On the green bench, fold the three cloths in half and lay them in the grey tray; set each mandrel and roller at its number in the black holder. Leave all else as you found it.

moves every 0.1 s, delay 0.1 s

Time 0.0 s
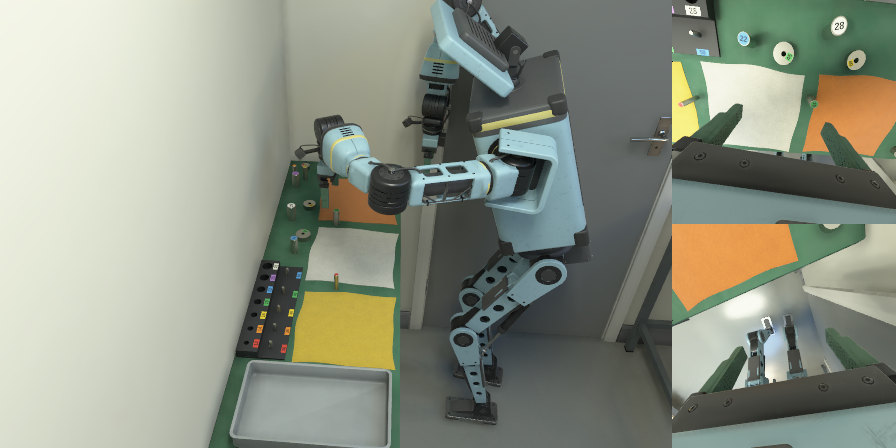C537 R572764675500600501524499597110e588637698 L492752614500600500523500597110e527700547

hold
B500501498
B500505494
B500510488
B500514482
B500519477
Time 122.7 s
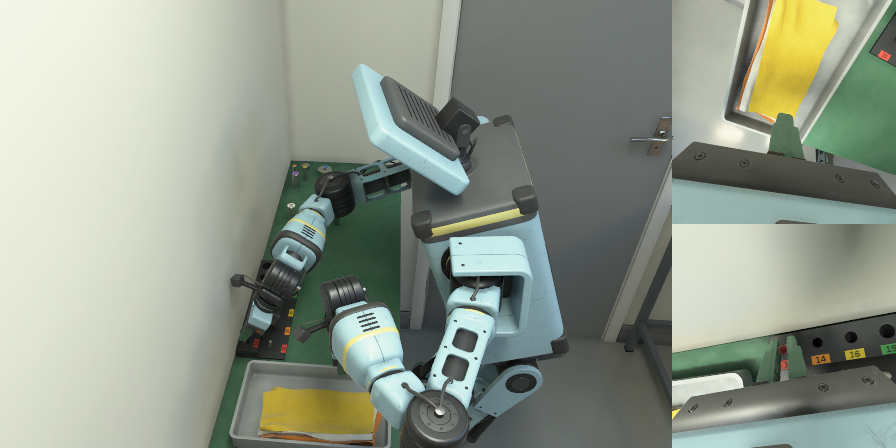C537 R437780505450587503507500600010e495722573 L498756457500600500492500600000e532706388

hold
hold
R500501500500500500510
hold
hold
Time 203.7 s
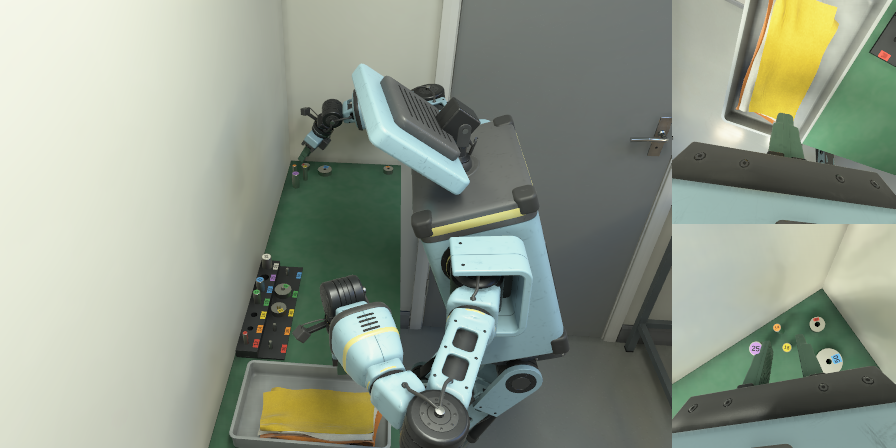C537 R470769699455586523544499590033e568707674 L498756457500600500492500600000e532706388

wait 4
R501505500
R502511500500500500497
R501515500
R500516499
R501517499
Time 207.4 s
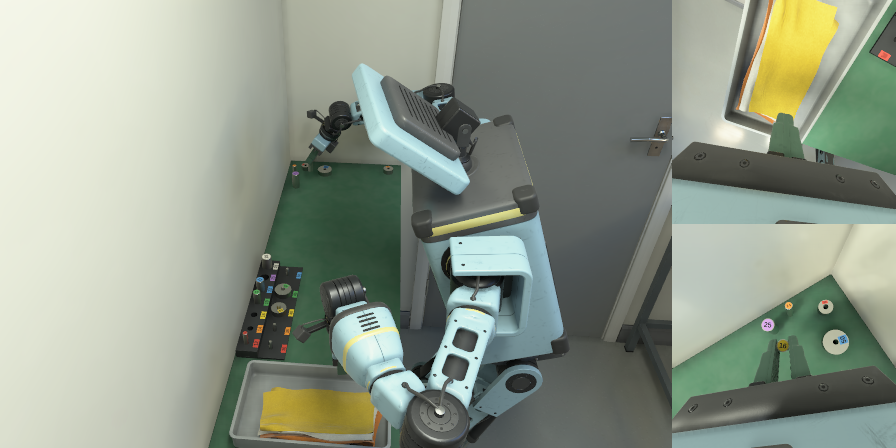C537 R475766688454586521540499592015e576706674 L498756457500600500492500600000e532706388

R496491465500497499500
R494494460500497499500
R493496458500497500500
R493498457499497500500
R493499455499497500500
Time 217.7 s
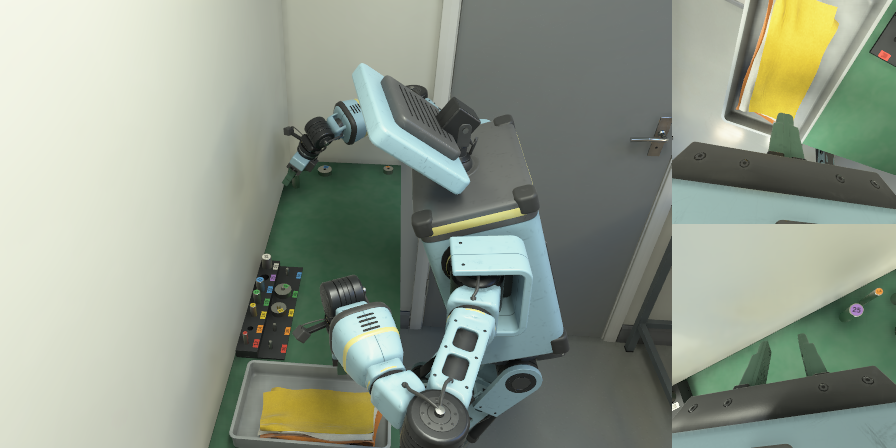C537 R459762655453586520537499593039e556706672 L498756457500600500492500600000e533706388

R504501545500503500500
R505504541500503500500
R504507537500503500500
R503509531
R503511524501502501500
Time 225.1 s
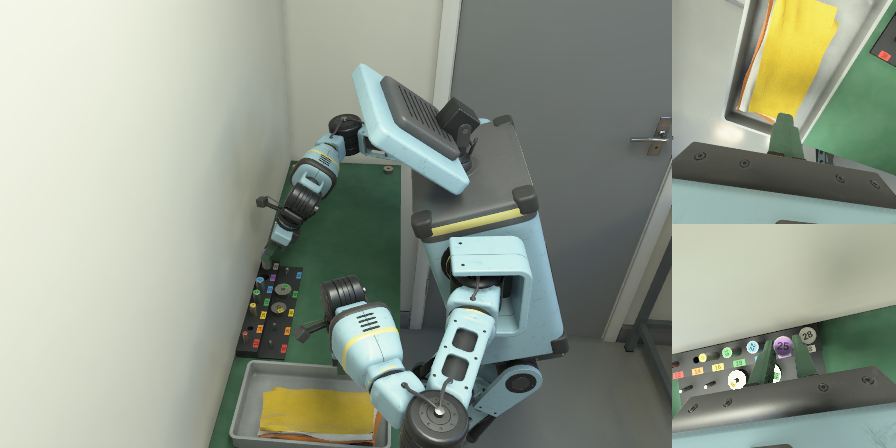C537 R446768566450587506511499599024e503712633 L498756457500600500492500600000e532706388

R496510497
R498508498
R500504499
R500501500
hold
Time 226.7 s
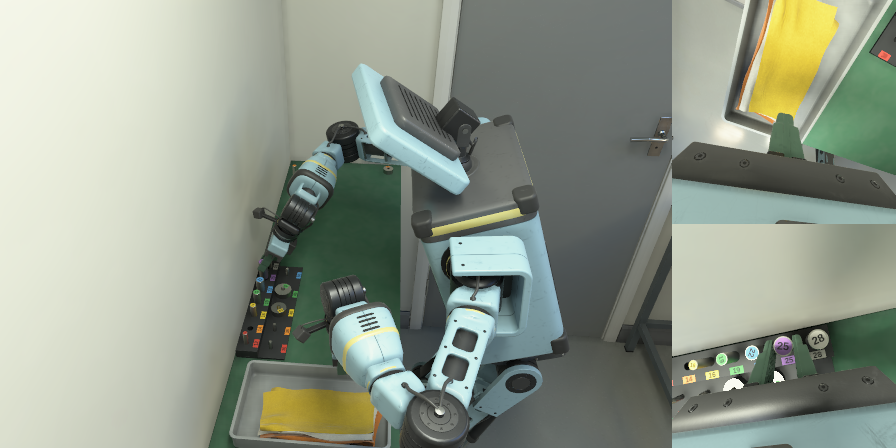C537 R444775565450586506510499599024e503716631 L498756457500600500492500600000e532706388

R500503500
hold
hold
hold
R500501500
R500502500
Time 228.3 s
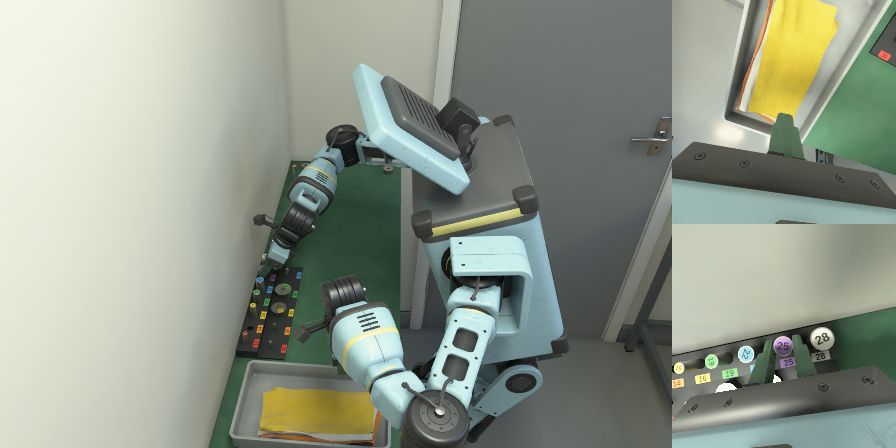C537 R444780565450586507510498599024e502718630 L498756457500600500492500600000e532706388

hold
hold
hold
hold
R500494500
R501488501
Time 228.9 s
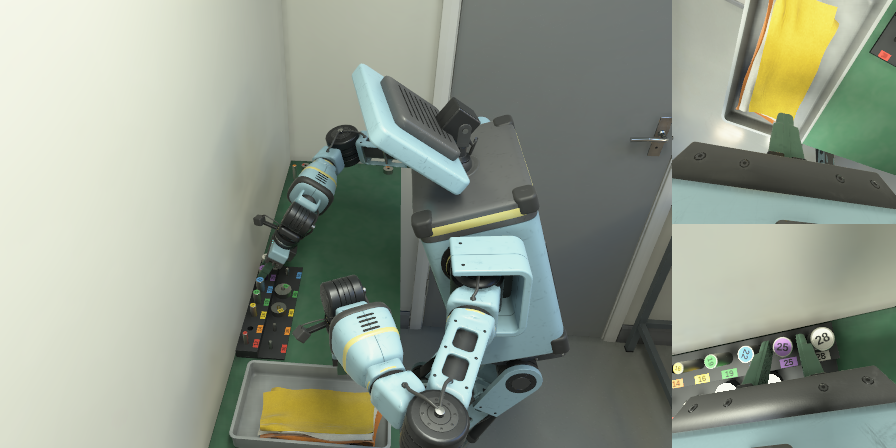C537 R444780565450586507510498599034e502719630 L498756457500600500492500600000e532706388

R501483502e500487504
R502481504
R503479509500501499500
R505479514500502499500
R507480520500502500500
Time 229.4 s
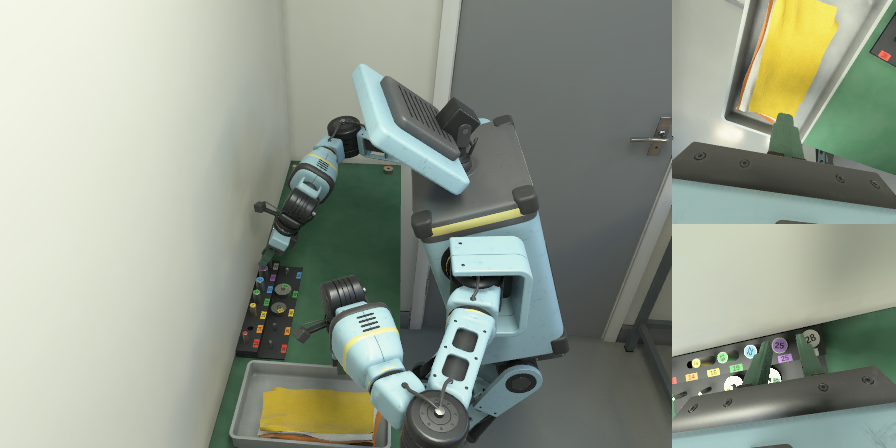C537 R446768569451587507512499599034e504711634 L498756457500600500492500600000e532706388

R507482526500503500500
R506486532500503500500
R506491537500503500500
R505496542500503500500
R504499545500503500500
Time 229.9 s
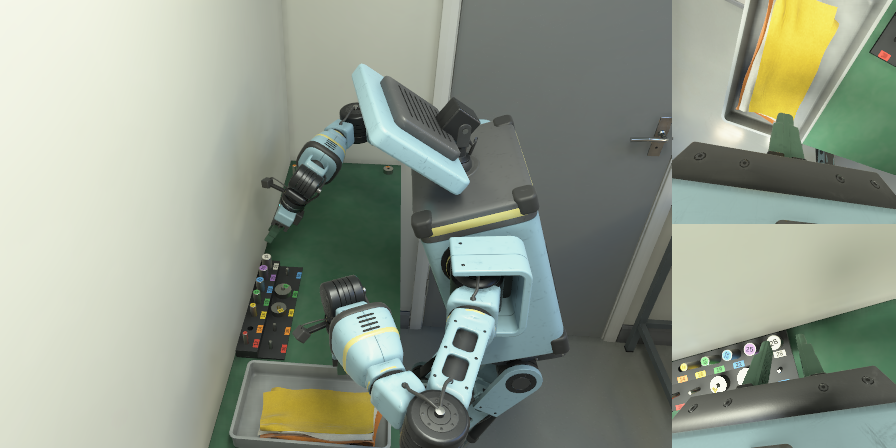C537 R450762585451587509517499599034e511708645 L498756457500600500492500600000e532706388

R503500546500504500500
R503500546500504500500
R503500545500503500500
R504500546500503500500
R504500546500503500500e529496518
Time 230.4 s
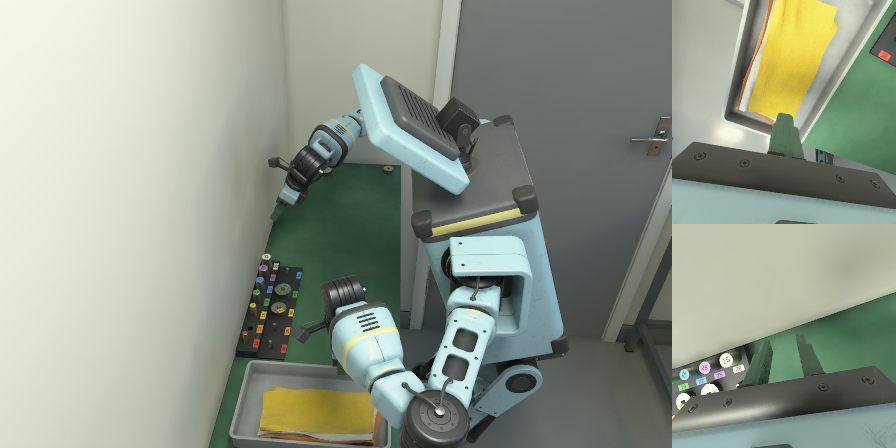C537 R452762610452587512523499597034e527708659 L498756457500600500492500600000e532706388

R503499546501503500497e529495517
R503499546501504501500e527497514
R504501546500504500500
R503499546500503500500
R503500546500503500500
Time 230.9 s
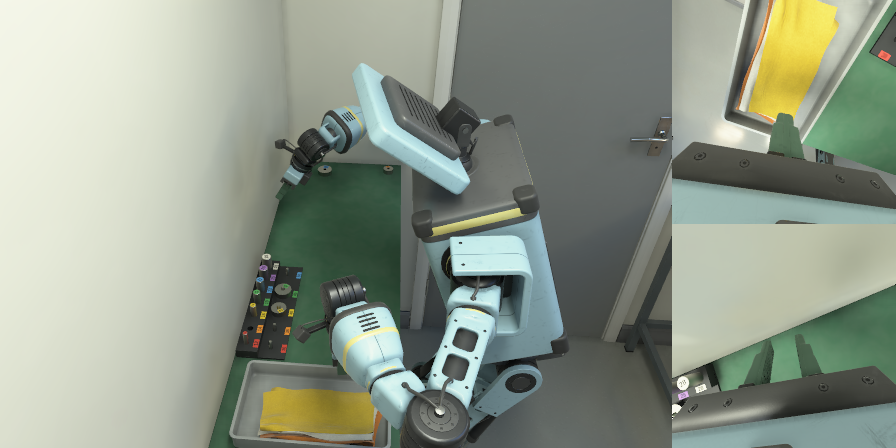C537 R454762635452587515529499596031e543706668 L498756457500600500492500600000e533706388

R504500546500503500500
R503500546500503501500
R503500546500504501500
R503499546501504500500
R504499546501503500500
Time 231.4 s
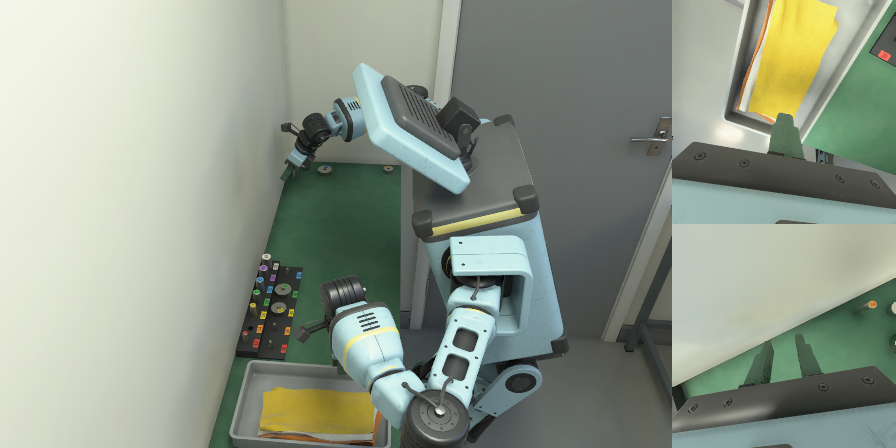C537 R457762661453586518535499594031e555707672 L498756457500600500492500600000e533706388

R504500546500503500500
R503501545500503500500
R503501544500504500500
R503503540500504501500
R503507535
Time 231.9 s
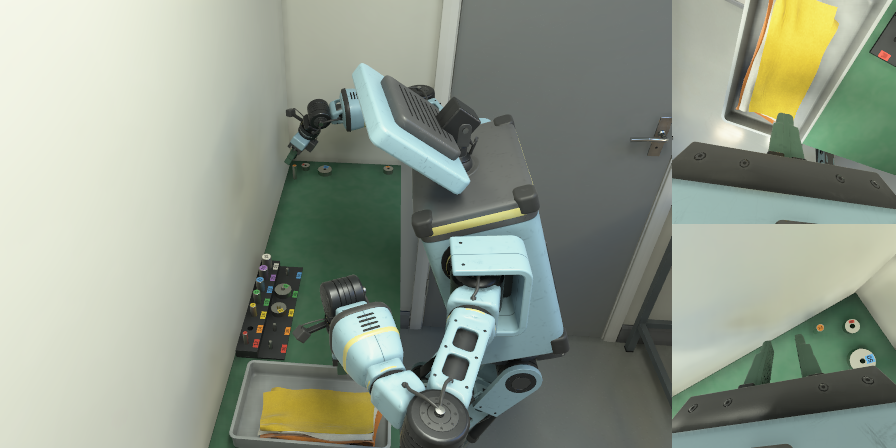C537 R459762686455587521541499591031e560707673 L498756457500600500492500600000e533706388

R503510530501502500500
R502511524501502500500
R502511518500502500500
R501510514
R501506508
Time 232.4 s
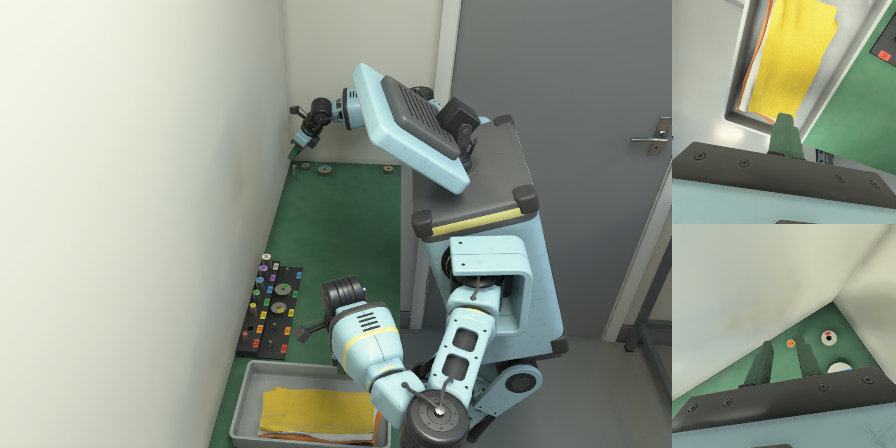C537 R461768700455586523544499590031e560708673 L498756457500600500492500600000e532706388

hold
hold
hold
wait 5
R500506500500500500497e498497500
R500512500
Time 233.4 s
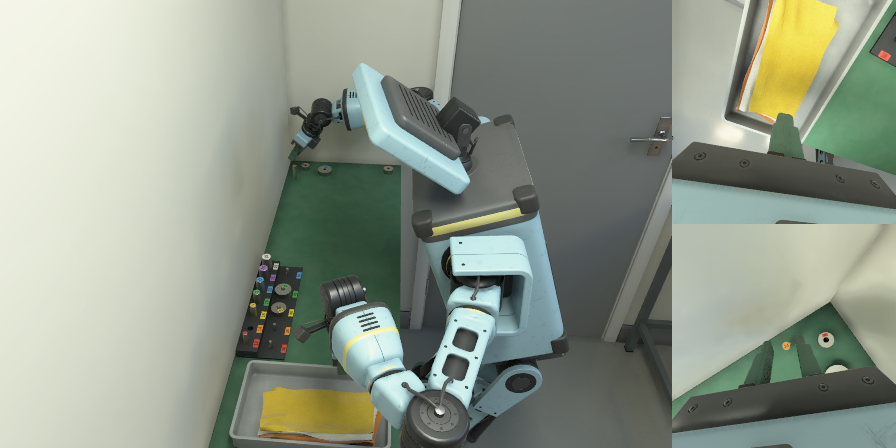C537 R461769701455586523544499590031e560709673 L498756457500600500492500600000e532706388

R499514500
R500516501
R500517501
R500516500
R500514500
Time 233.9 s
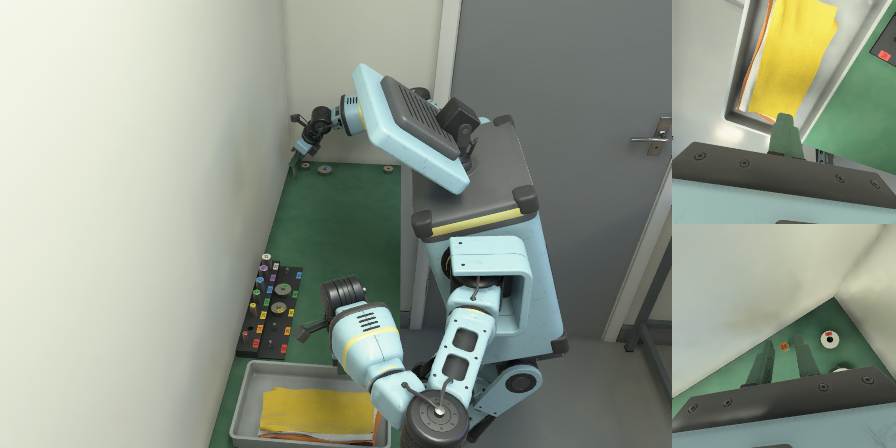C537 R461778701455586523544499590028e557710672 L498756457500600500492500600000e532706388

R500511500
hold
R500502500
hold
hold
R500500500500500500490
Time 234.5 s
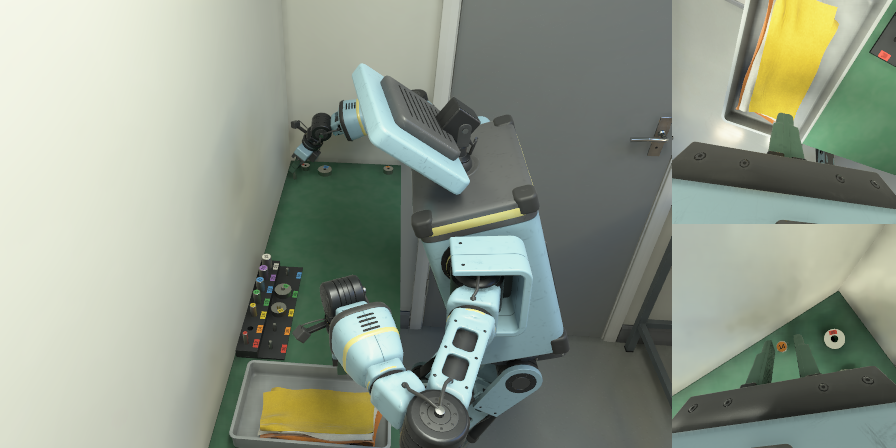C537 R461781701455586523544499590028e557711672 L498756457500600500492500600000e532706388

hold
hold
hold
R500499500500500500482
hold
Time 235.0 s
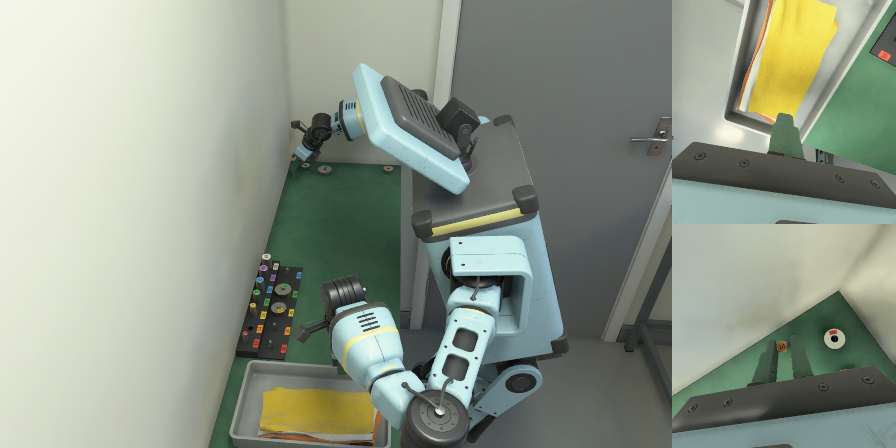C537 R461781701455586523544499590013e557711672 L498756457500600500492500600000e532706388

hold
hold
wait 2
R501495499
R502490499
R503486497
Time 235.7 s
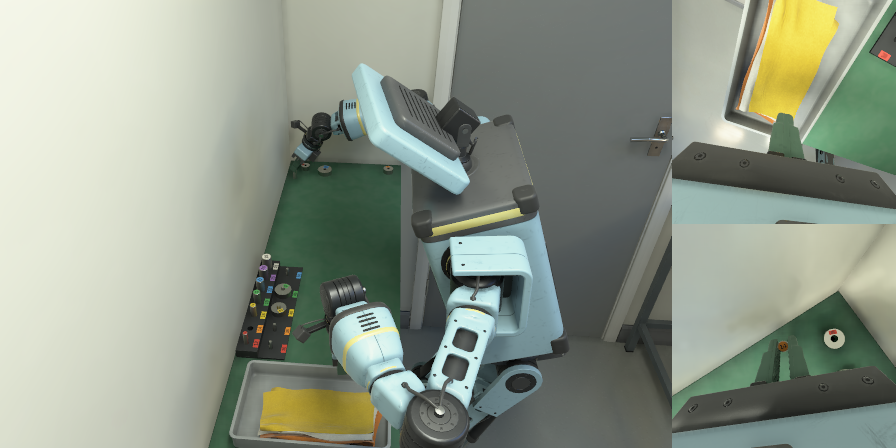C537 R461780701455586523544499590013e558710672 L498756457500600500492500600000e532706388

R504484495
R505482491500499500500
R507480486500498500500
R509480481500498500500
R508481476500497500500
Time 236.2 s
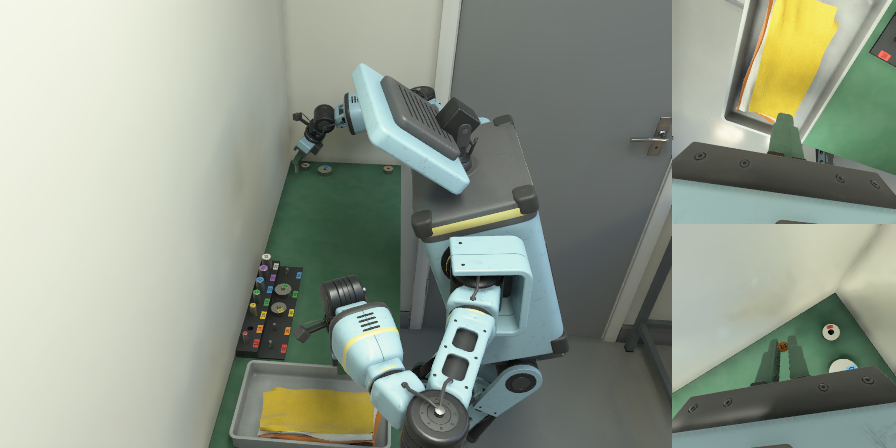C537 R464771697455586523542499591013e563708673 L498756457500600500492500600000e532706388

R507484471500497500500
R505488466500497499500
R501492461499496499500
R499495457499496500500
R498498454500496500500
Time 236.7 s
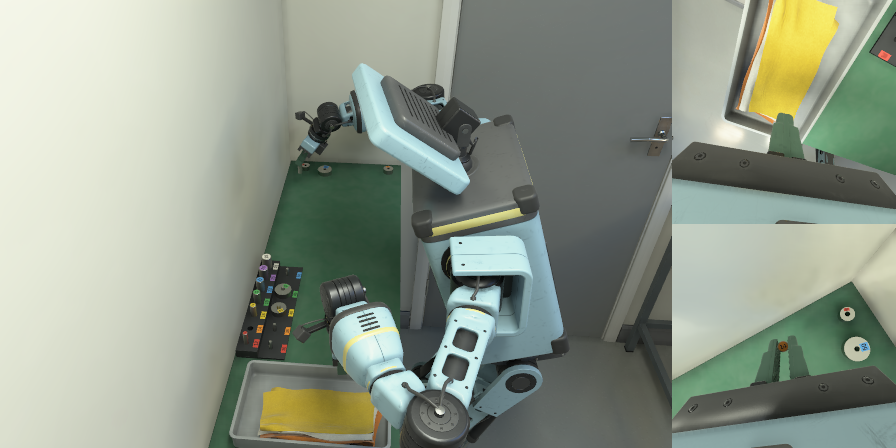C537 R466763680454586520537499593013e567706674 L498756457500600500492500600000e532706388

R497499452500496500500
R497499452500496500500
R497499452500496499500e481498497
R497499452500497499500
R497499452499497500500
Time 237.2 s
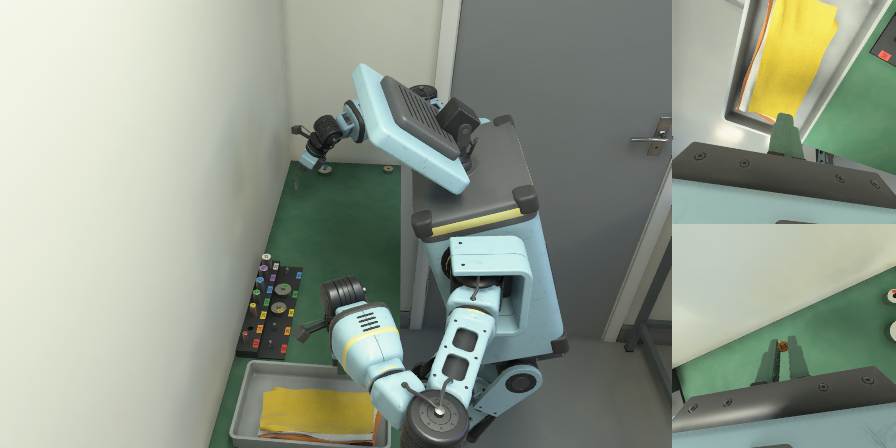C537 R465763654453586517530498595013e561707673 L498756457500600500492500600000e532706388

R497500452499496500500
R497499453500496500500
R497499453500496500500
R497499452500496500500e467499487
R497499452500496499500e467499486
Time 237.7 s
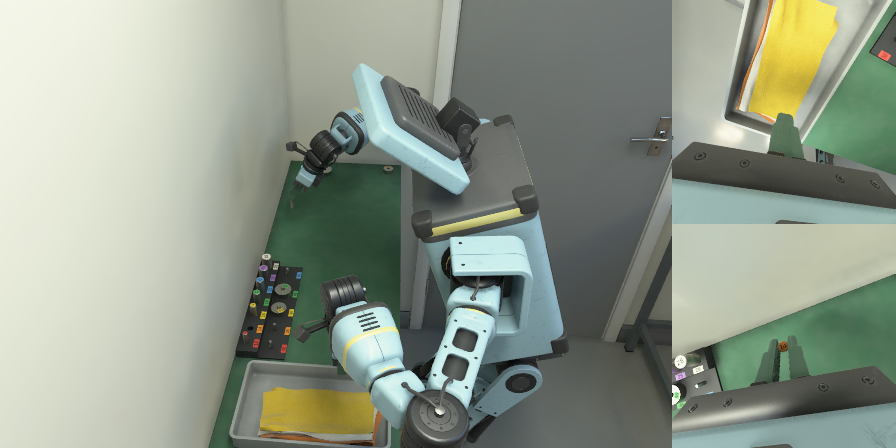C537 R462762624451586513523499597013e543707668 L498756457500600500492500600000e532706388

R497498452500496500500e466500483
R497499452499497500500e466500481
R497500453500497500500
R497499453500496500500
R496500452500496499500
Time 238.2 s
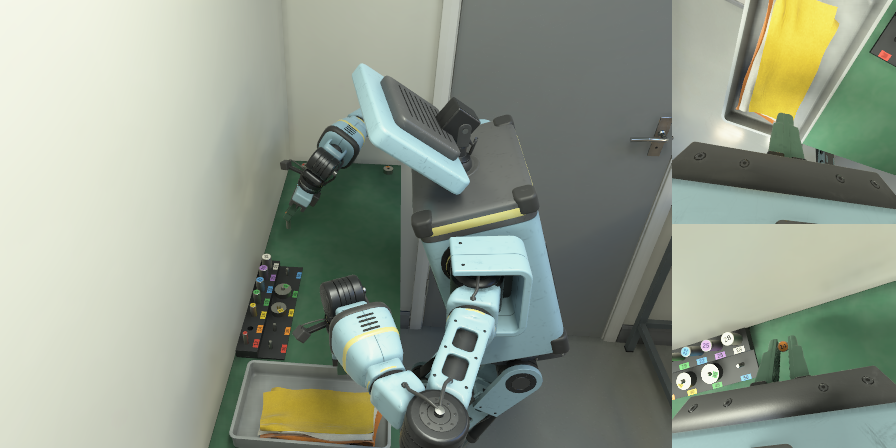C537 R460761601451586510518499598013e528708660 L498756457500600500492500600000e532706388

R495499453
R494499453500499500500
R493500453
R493501453499499500500e472499463
R493501454
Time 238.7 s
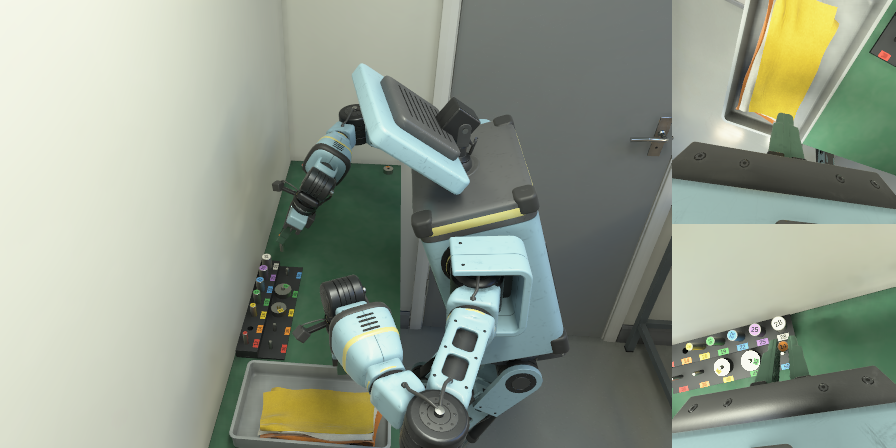C537 R456761575451587508514498599013e509709642 L498756457500600500492500600000e532706388

R492500453500498500500
R492501453
R492501453
R492501454
R492500454499499501500
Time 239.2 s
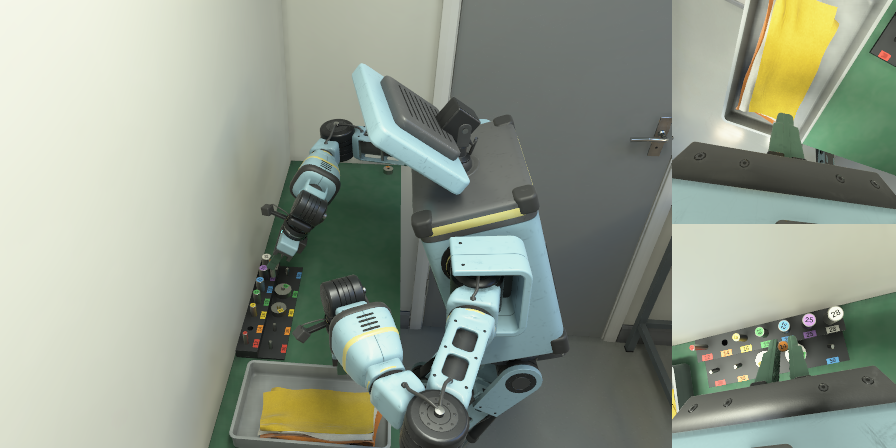C537 R452762549451587507512498599013e497709619 L498756457500600500492500600000e532706388

R492501456
R491503459500499500500
R489506465500499500500
R487509472
R486511479
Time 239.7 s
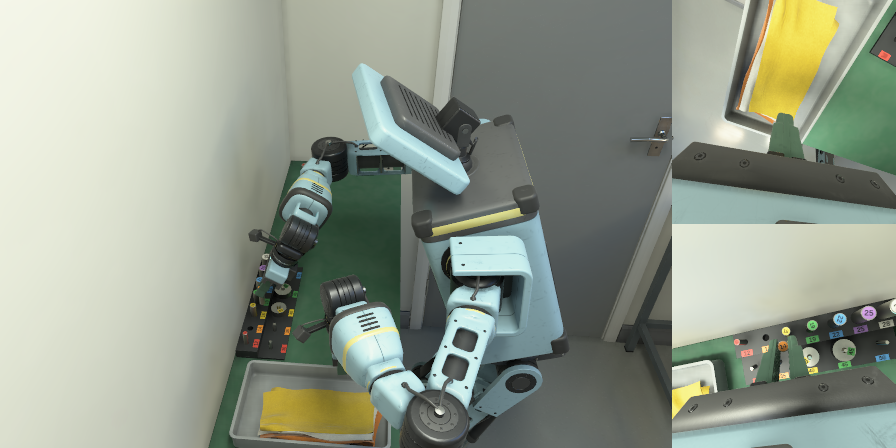C537 R446764526451587507511498599013e492711596 L498756457500600500492500600000e532706388

R487513484
R490513489
R492513493
R495512497
R498509498
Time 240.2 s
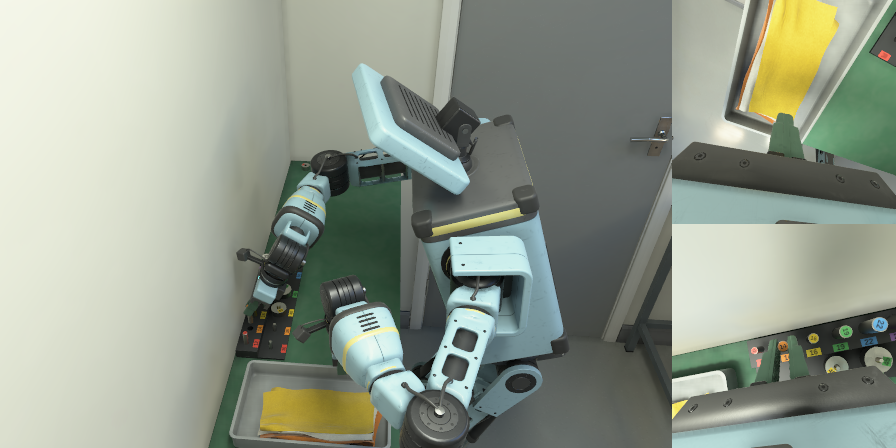C537 R440771518450587507511499599013e492714586 L498756457500600500492500600000e532706388

R499504499
hold
hold
R500500501
hold
R500500500
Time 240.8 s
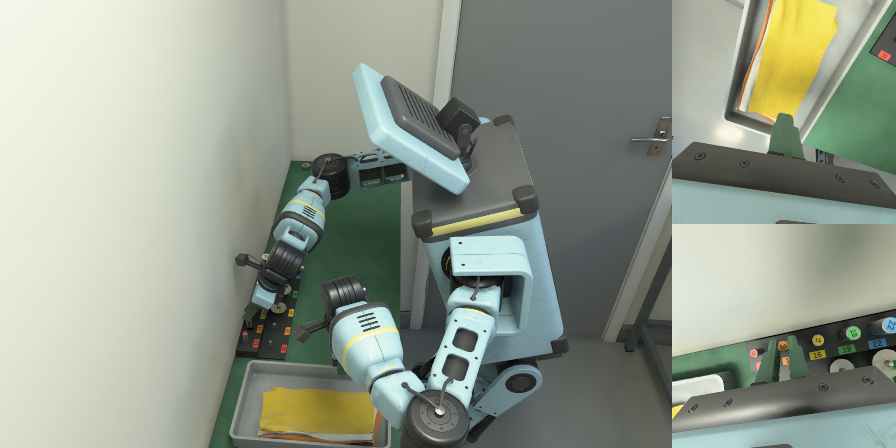C537 R439773517450587506510499599013e492716585 L498756457500600500492500600000e532706388

hold
hold
R501502500
R501504499
R500505499
R500504499
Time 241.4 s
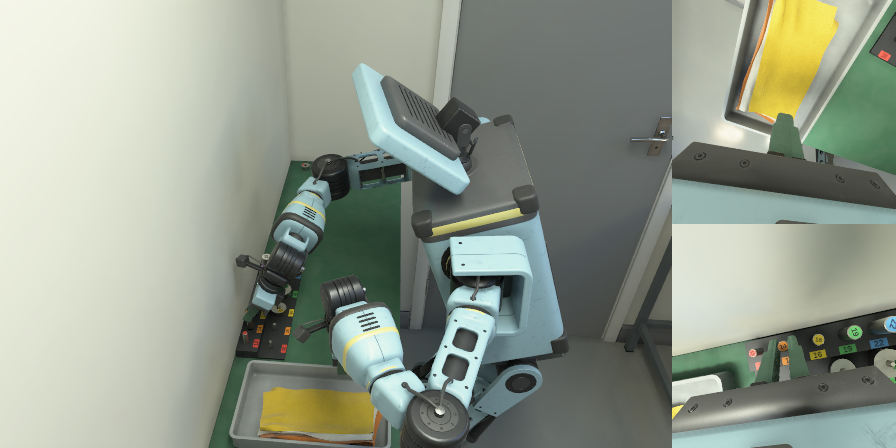C537 R439774517450587506510499599013e493716585 L498756457500600500492500600000e532706388

R501504500
R501503500
R500502500
hold
hold
R500501500
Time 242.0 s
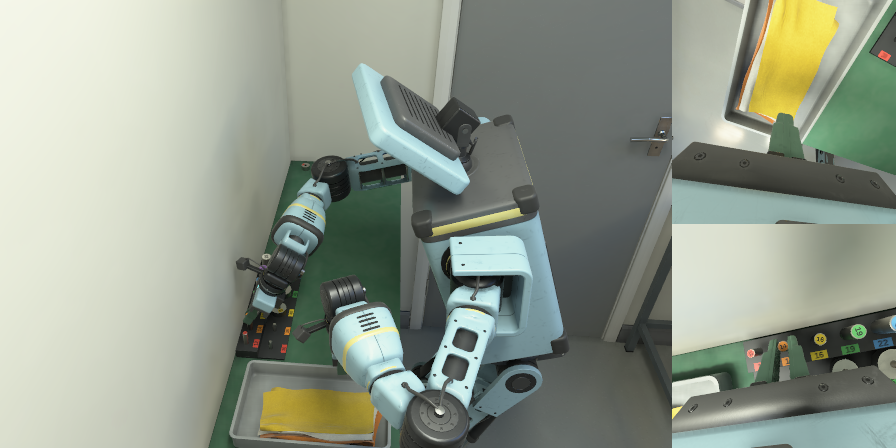C537 R439776517450586506510499599013e493717584 L498756457500600500492500600000e532706388

R500502500
R500504500
R500505500
R500506500
R500506500
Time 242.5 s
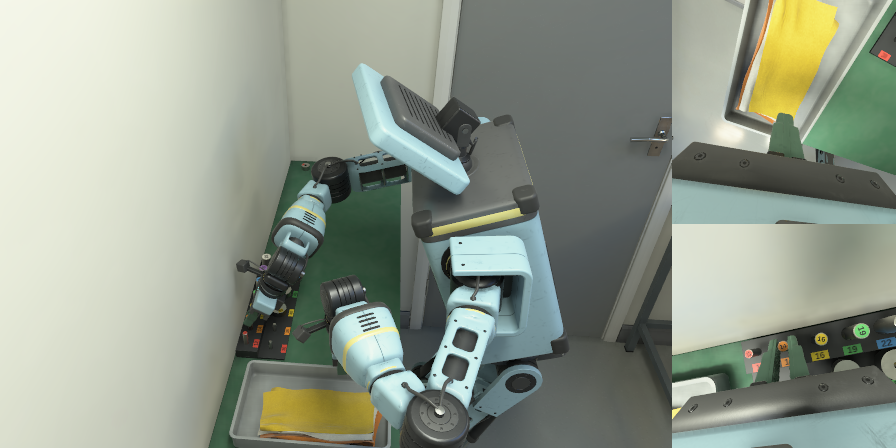C537 R439778517450587506510499599013e493718584 L498756457500600500492500600000e532706388

R500505500
R500503500
hold
hold
R500501500500500500510
hold
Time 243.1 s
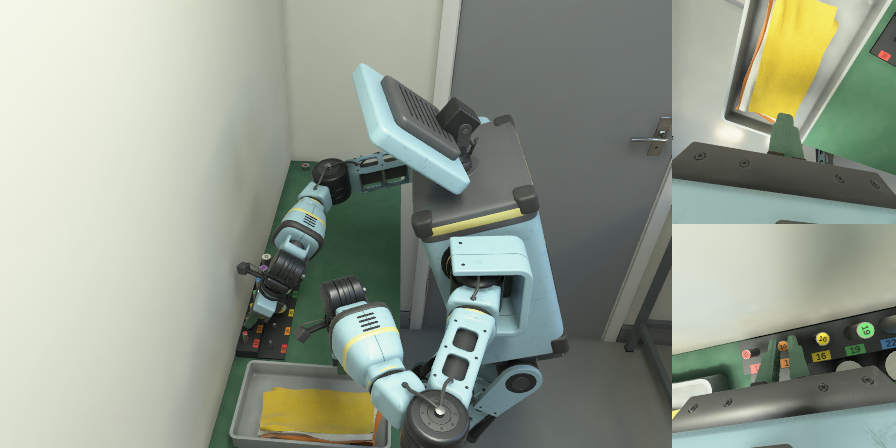C537 R439780517450586506510499599015e493719584 L498756457500600500492500600000e532706388

hold
hold
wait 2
R500494500
R500488500
R501484502
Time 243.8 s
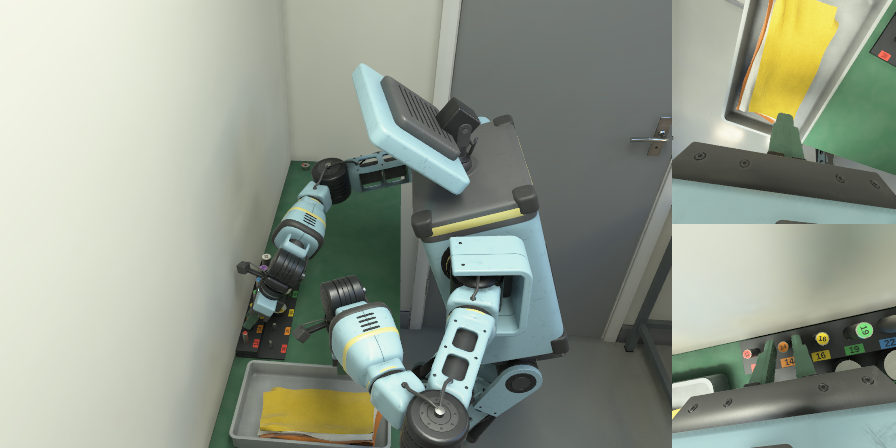C537 R439778517450586506510499599023e493719584 L498756457500600500492500600000e532706388

R502481505
R504479509500502500500
R507479513500505500500
R509480520500506500500
R510482525500507499505
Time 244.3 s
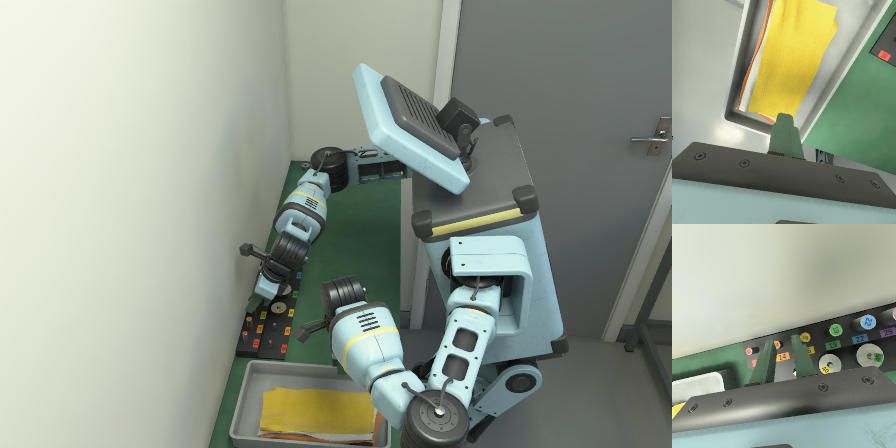C537 R442766523450586509516499599023e492712591 L498756457500600500492500600000e532706388

R510486532501506499500e501496529
R510492537501505500507
R509496541500504500500
R508498544500504500505
R508500545500504500500
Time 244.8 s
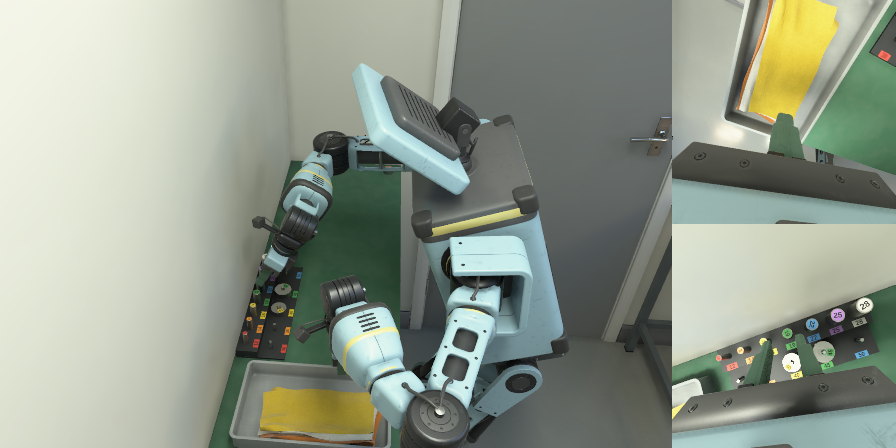C537 R447762541451586513524499597037e493710606 L498756457500600500492500600000e533706388

R508500546501504500506
R508500546501504500500
R508500545500504499505
R508500545500504499500
R508500545500503500505
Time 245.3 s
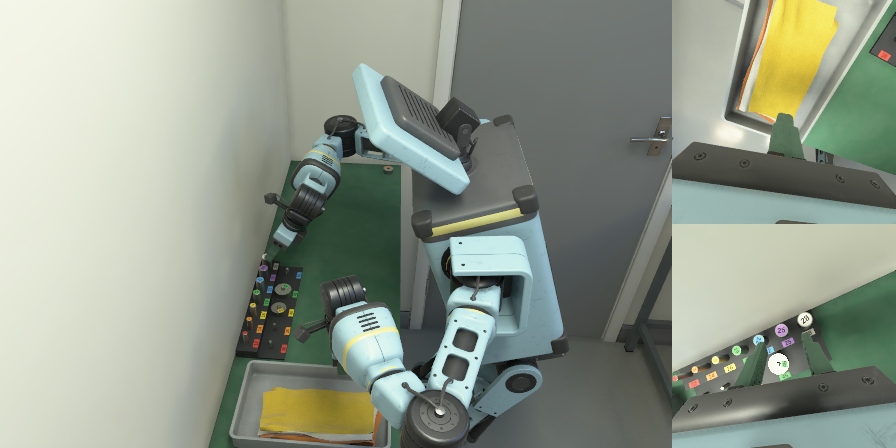C537 R452762566453587517532499595048e500709628 L498756457500600500492500600000e533706388

R508500545500503500500
R508500546501504500505
R508500545501504500500
R508500545500504500505
R508500545500504500500
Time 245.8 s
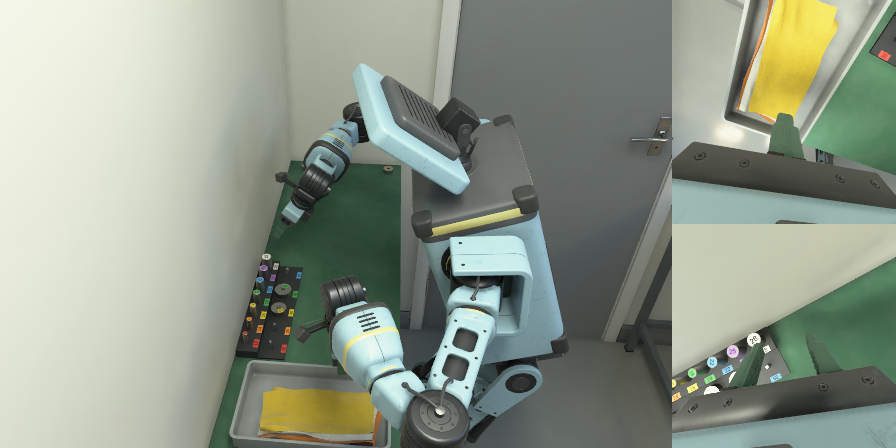C537 R458762594454586520539499592063e517709651 L498756457500600500492500600000e533706388

R508500546500504500505
R509500546500504500500
R509500545500504500500
R509500545500505500500
R510500546500507500500
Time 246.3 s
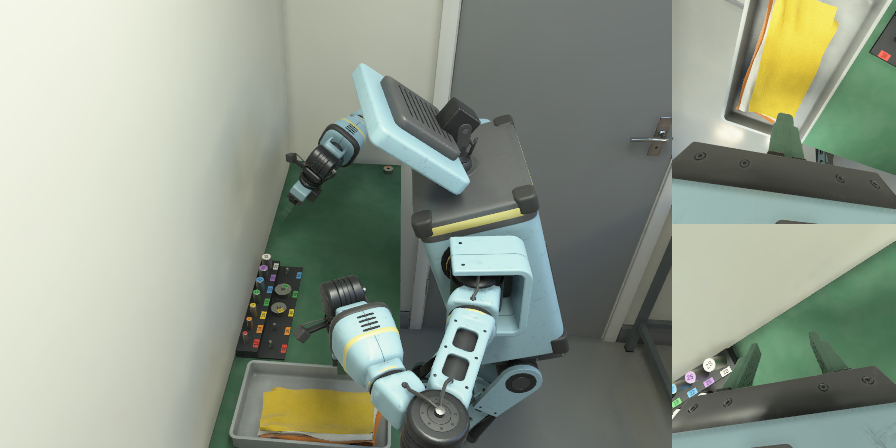C537 R463762616455586523545499589068e533708663 L498756457500600500492500600000e533706388

R511500545500507500500
R511500545501507500500
R510500545501507500500
R510500545500507500500
R511500545500507500500
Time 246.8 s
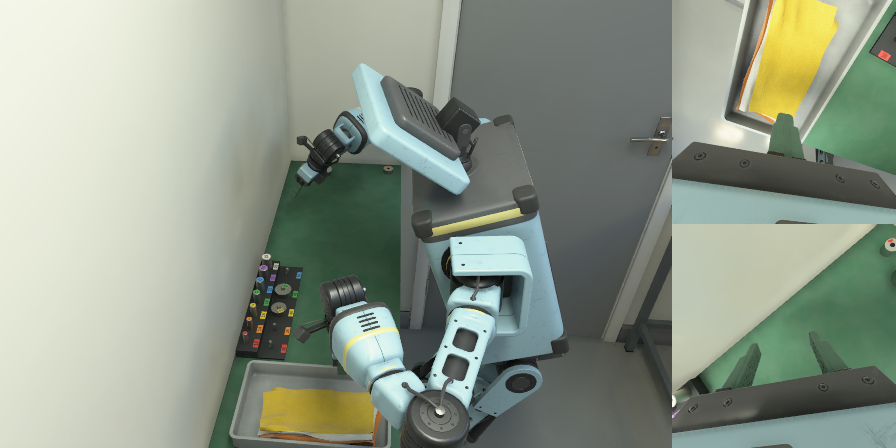C537 R469762642459586529556499583068e551708671 L498756457500600500492500600000e533706388

R511500546500507500500
R511500545500507500500
R511500545500507500500
R511499545500507501500
R511499545501507501500
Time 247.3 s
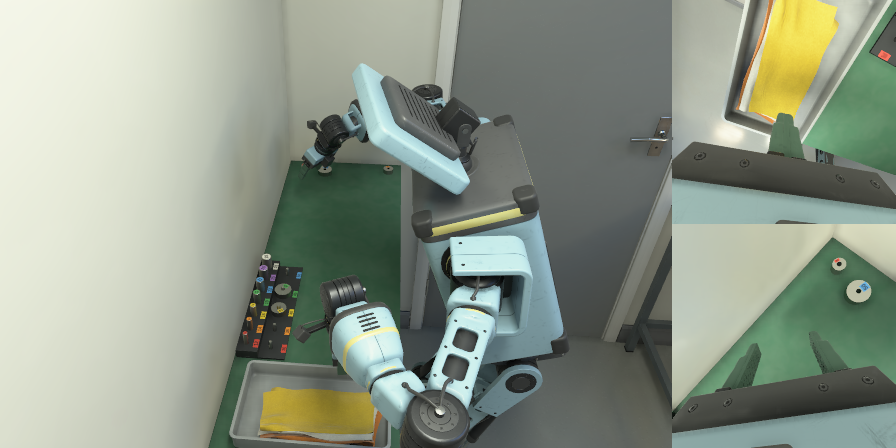C537 R476762667463586534567499575068e566707674 L498756457500600500492500600000e533706388

R511500545501506500500
R511500545500506500500
R511500544500507500500
R510502542500507500500
R509506538500507500500
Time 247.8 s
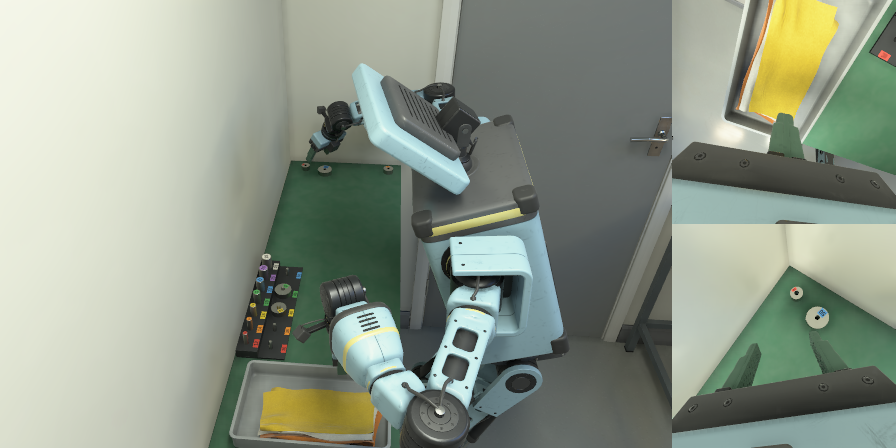C537 R483762693468586539576499565068e576706674 L498756457500600500492500600000e532706388

R508509534500506500500
R507513527501504500500
R506517521501503500500
R504519516500503501500
R503520513500503501500
